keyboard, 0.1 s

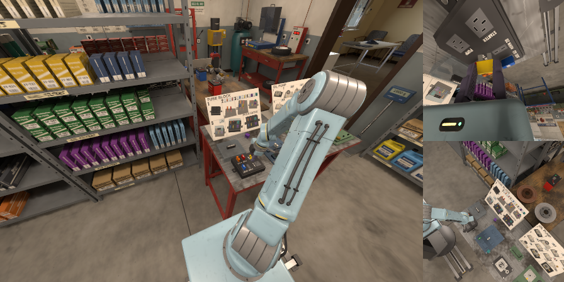R 227 603 492, -17 98 0, -3 -1 -100, 28. Base. Camera 1581, 0 69 72, 100 0 0

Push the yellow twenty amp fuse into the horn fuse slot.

> a1 f1 s4 k1 q5 j5 x28
